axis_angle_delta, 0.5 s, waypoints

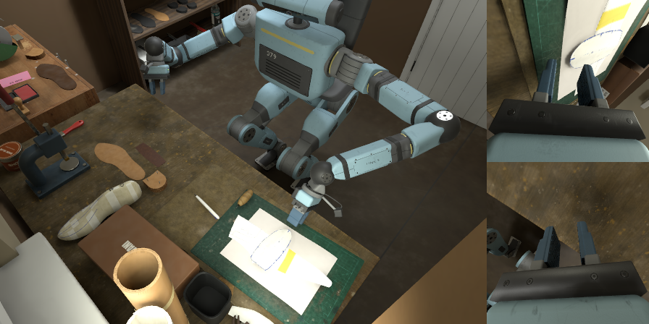R 612 -272 125, 38 35 -86, 67 -74 0, 28. L 659 487 44, 64 1 -77, 77 1 64, 33. Camera 1179 749 985, -47 -45 -76, -69 73 0

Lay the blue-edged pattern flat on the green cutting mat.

right position: 0.0 0.0 0.0
left position: -3.0 -0.7 7.9; rotation: -0.03 1.00 0.01 3.6; gripper: 6.9
